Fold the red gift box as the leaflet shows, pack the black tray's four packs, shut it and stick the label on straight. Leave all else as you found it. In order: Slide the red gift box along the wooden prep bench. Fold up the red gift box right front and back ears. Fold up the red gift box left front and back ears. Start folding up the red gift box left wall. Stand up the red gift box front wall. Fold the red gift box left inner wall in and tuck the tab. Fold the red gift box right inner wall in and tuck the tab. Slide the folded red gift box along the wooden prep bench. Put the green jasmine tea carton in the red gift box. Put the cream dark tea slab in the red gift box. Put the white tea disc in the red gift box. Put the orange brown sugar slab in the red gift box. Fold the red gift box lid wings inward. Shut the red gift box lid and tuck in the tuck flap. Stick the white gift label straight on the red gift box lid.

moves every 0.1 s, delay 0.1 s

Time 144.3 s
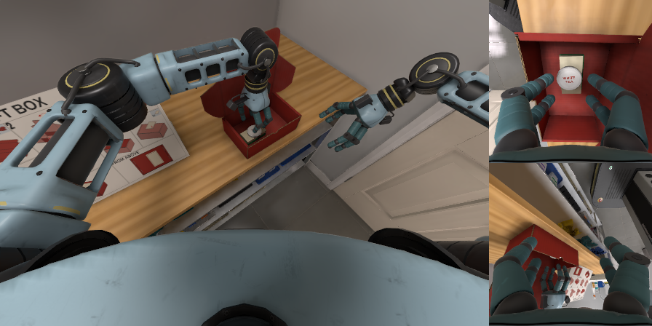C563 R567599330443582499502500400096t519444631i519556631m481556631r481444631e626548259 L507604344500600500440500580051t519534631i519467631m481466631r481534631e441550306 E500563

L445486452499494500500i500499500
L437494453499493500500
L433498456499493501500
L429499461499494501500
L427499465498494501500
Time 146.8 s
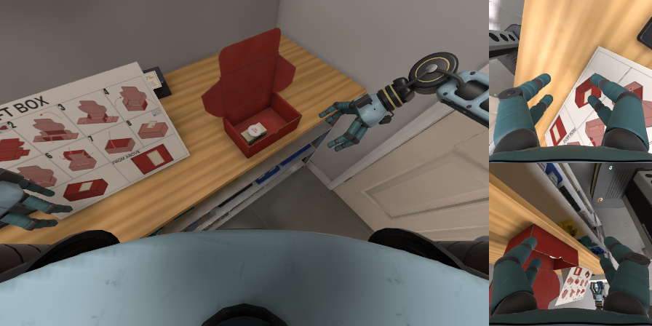C563 R567599331443582499502500400096t519444631i519556631m481556631r481444631e626548261 L385597270501600500414500551056t519536631i519464631m481464631r481536631e390547194 E500563

hold
hold
B498503499
B492512498
L499500498 B485524497
B478534495
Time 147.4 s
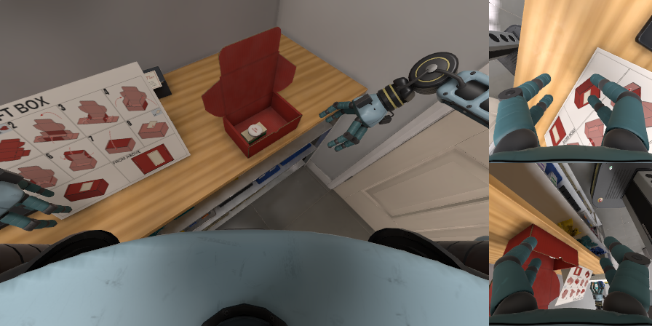C563 R567600330442582499502499400096t519444631i519556631m481556631r481444631e625548259 L384597270500600499414500551056t519536631i519464631m481464631r481536631e389547193 E500563

B473543493
B469549492
B468552492
B468551492
B470548493
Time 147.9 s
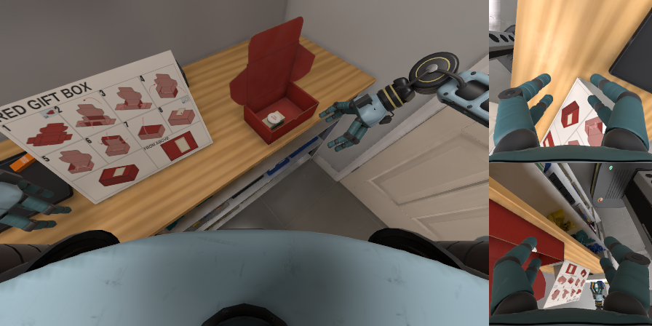C563 R567599331443582499502500400096t519444631i519556631m481556631r481444631e627548261 L385598270500600500414500551056t519536631i519464631m481464631r481536631e390547194 E500563

B473542494
B478534495
B485523496
B492512498
hold
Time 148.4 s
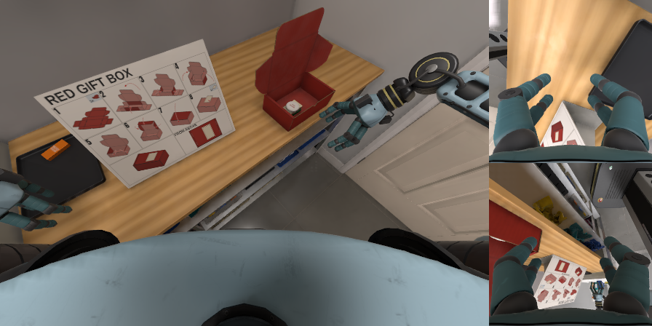C563 R568599331443582499502500400096t519444631i519556631m481556631r481444631e628548261 L386598270501600500414501551056t519536631i519464631m481464631r481536631e392547195 E500563

hold
hold
hold
hold
hold
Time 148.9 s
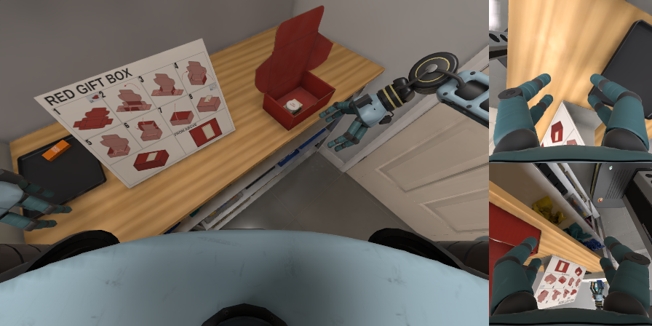C563 R567600331443582499502500400096t519444631i519556631m481556631r481444631e626548260 L385597270500600499414500551056t519536631i519464631m481464631r481536631e390547193 E500563

hold
hold
L485504516
L469508532
L456512545
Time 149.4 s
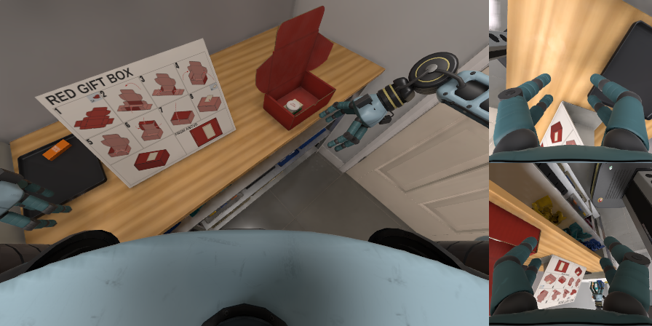C563 R567599331443582499502500400096t519444631i519556631m481556631r481444631e626548261 L384598271500600500414500551056t519536631i519464631m481464631r481536631e389547195 E500563

L452514550
L452514551e475503553
L453513551
L453512551
L453512551
